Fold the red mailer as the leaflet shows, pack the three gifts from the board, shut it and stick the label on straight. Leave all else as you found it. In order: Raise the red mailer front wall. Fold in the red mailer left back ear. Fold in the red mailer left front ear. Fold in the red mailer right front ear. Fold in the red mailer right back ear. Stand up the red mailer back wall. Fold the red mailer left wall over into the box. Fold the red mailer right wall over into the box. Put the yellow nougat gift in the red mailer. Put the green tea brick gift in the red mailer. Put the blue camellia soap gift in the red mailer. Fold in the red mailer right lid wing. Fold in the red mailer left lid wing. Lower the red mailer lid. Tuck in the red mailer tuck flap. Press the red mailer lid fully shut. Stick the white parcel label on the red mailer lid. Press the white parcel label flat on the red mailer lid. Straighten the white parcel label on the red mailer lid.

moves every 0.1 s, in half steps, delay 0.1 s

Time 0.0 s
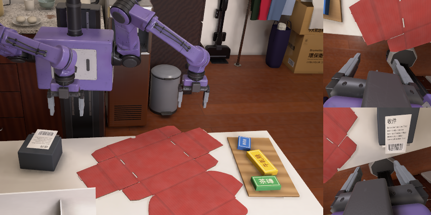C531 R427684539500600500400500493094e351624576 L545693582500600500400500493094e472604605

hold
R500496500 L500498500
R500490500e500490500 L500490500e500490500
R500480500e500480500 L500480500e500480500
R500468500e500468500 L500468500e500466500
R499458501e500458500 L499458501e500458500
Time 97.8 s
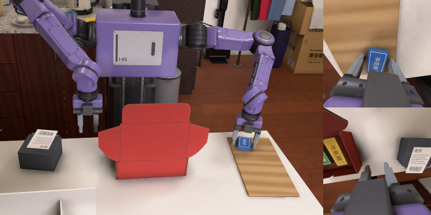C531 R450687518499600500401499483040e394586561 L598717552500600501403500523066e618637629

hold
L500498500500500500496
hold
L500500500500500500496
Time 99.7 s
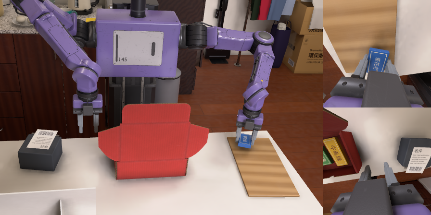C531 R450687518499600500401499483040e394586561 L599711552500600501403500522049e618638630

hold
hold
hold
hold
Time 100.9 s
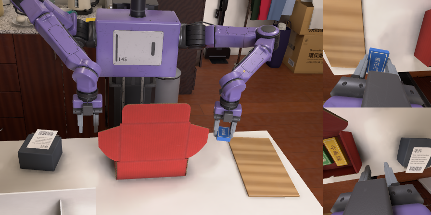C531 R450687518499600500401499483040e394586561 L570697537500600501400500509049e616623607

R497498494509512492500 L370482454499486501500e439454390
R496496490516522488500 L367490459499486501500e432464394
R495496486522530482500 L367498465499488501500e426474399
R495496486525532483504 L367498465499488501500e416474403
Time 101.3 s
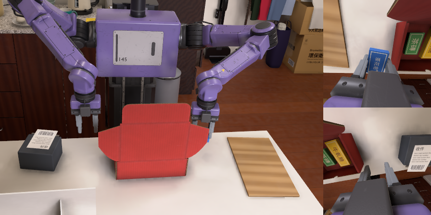C531 R449686517504600506400504491043e393587560 L548694529501600501400501500049e606614587

R495496486525534483500 L367500468500488503500e409480410
R495494486525534483500 L365498466500488503500e401482417
R496494484525534483500 L365500466499488501500e394488424
R496492484523532481505 L367500465499488501500e391494432
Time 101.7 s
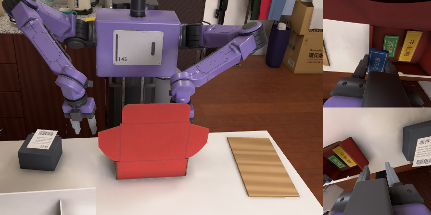C531 R449686514515597517401514511047e389592558 L527695524500600501400500494049e590610571

R496492484523532484500 L367504468499486501500e389504439
R496492484523532484500 L375514468499488501500e390514446
R498492483525534483500 L403548472499490501500e410534455
R498492483523534481504 L440586476e435554465
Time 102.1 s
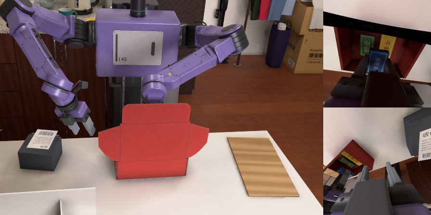C531 R448684511530592527408520532052e386596557 L504695518500600501401501486049e571610559

R499492482523534481500 L474602483e463564474
R499492482523532484503 L495590488
R501492480523532484500 L500554494
R499492479523532484503 L503526497499500501510
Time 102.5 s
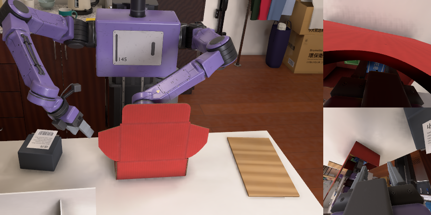C531 R447683508547582532421523556059e384601556 L497712515500600501401500484049e561619554

R498492474523534481500
R498492472525534483500 L501494499
R501492466525534483500 L500466500
R504492463525532483500 L501432499
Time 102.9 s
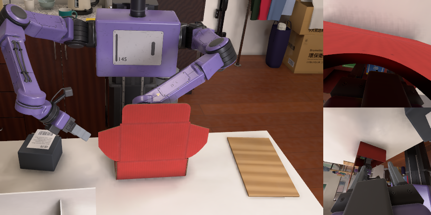C531 R447681503562571532437521574062e382606555 L497713515499600501401500484059e561621553

R509492454522532482500 L503404500e512450513
R512494442522532482500 L508398503500500500496e520446519
R518496429522534482500 L533418516e541456524
R523498419525534483500 L564448525e565466532
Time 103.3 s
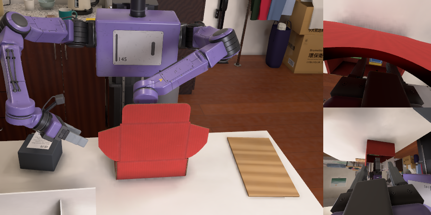C531 R449680494575560529455515588062e383611552 L497697515499600500401499484055e563613556

R528498415525534483500 L591480536501500499496e585482539
R535498416523532484500 L602498539e589490543
R558498433519530485500 L604510542501500499496e587498547
R580498454515524486500 L603512544e588500555
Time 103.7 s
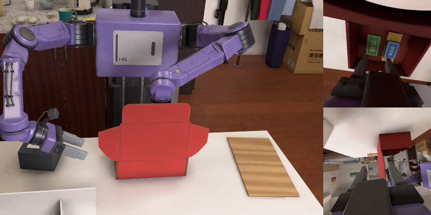C531 R454680480585548521474504596062e390620545 L512693521500600500401500484047e577608562

R589500481509516492500 L603512544501500499496e585504560
R579500500 L599510542e578506561
R552500506 L570508528501500499497e555508545
R524498505 L533504516
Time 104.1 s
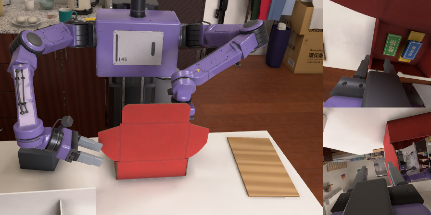C531 R468680476589543516483500599062e397623541 L530695528500600500401500484040e592609572

hold
hold
L500502500
hold
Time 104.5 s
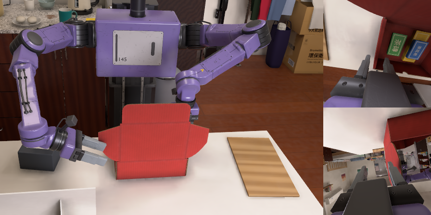C531 R469680476589543515483500599062e397622541 L532695529500600501401500484040e595609575

hold
R501500501 L503500500
R503500500 L503500500
hold
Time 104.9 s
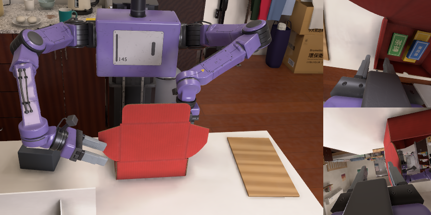C531 R470680477589543515483500599062e397622541 L533696529500600501401500484040e595610575

hold
R501498501
hold
hold
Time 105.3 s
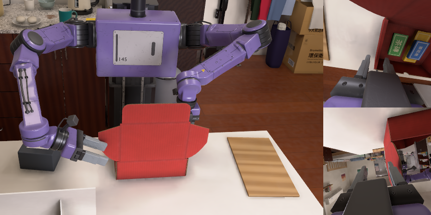C531 R470679477589543515483500599062e398622541 L533696529500600501401500484040e595610576

hold
R500502500 L500502500
Re500498497 Le500494497
Re503494497 Le500490494
Re504488496 Le499484493
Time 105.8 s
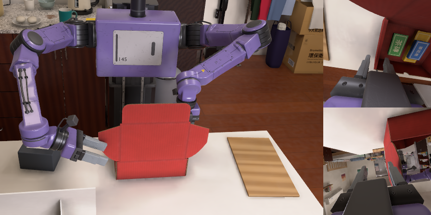C531 R470680477589543515483500599062e397622541 L533696529500600501401500484040e595610575

Re506486495 Le498482491
Re507484493 Le498478489
Re509482495 Le496474487
Re510482493 Le496474487
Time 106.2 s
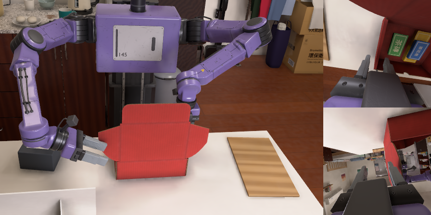C531 R470680477589543515483500599062e398619540 L533696529500600501401500484040e595606574

Re513482493 Le493474487
Re512484495 Le495476488
Re513486496 Le495476488
Re513486496 Le495476488
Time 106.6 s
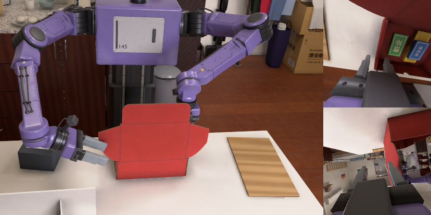C531 R470680477589543515483500599062e401616539 L533696529500600501401500484040e594602571

Re516486496 Le495476488
Re516486496 Le493474487
Re514488498 Le493478490
R500498500e513492499 L500498500e496482493
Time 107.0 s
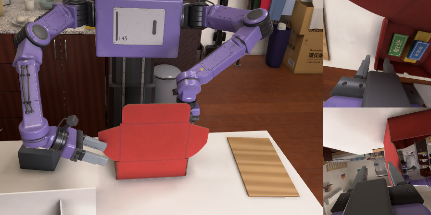C531 R470680477589543515483500599062e403614539 L533696529500600501401500484040e592598569

Re508494500 Le499488496
hold
hold
hold
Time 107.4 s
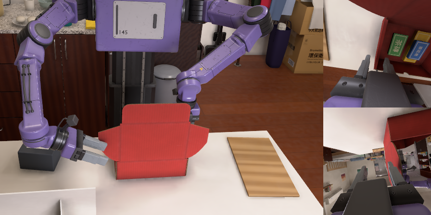C531 R470679477589543515483500599062e405613539 L533696530500600501401500484040e592595568

hold
R493498501503502500500 L497520500499500501497
R490498501 L497542500499500501496
R490498501503502500500 L496560501
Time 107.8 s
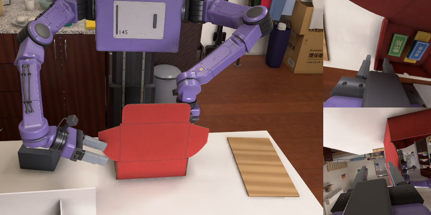C531 R470679477589543515484499599062e405613539 L533697529500600501401500484036e591595568

R496498501501502499500 L496560501
L497542500
hold
hold
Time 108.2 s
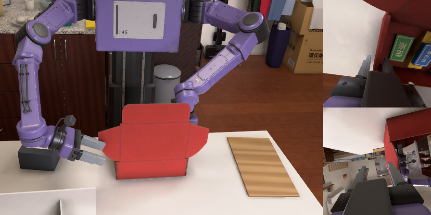C531 R469679477590542514485499599062e404612539 L532707529500600500401500484036e589600565

L500498500497500500490
hold
hold
hold
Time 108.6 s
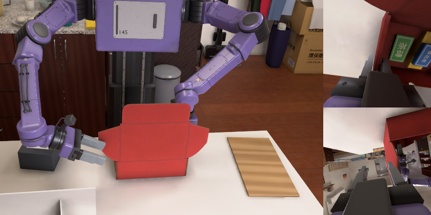C531 R469679477590542514485499599062e404612539 L532707529500600499401500484026e588601565

L500500500500500500474
hold
R500500500
hold
R500500503
R498500518
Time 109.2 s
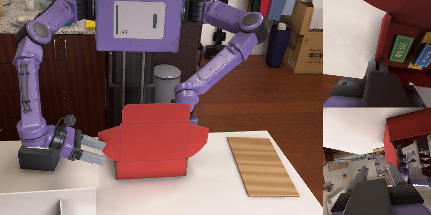C531 R469679477590542514485499599062e404612539 L532707529500600499401499484013e589601565

R494500535
R492498548
R492498553
R496498561
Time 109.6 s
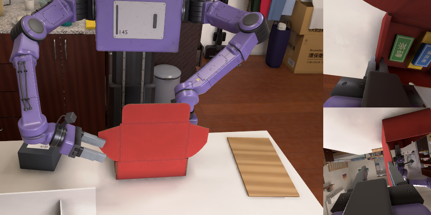C531 R468679482590542514485499599062e399609540 L532707529499600499401499484013e589601565

R504498567
R519498564
R533498557 L500500500501498499500
R548498537
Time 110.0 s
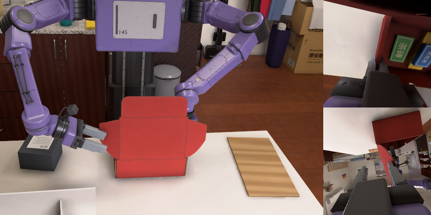C531 R468679492590542514485499599061e391603543 L532707529500600499401499485013e589601565

R557498521
R563498507
R566500501500498500490
R568500497500496500500
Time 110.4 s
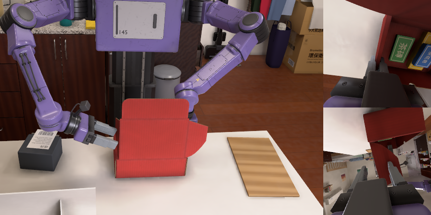C531 R477679497589542514485499599062e392601543 L532707529500600500401500485013e588601565

R564500493500494500483
R549500488500492500500
R537500487500490500500
R526502493501490499487
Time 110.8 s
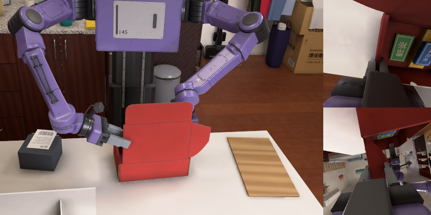C531 R486679496589542517482499598041e400603540 L533707530500600500402500481013e589600565

hold
R506502500500498500500
hold
R500500500500502500490
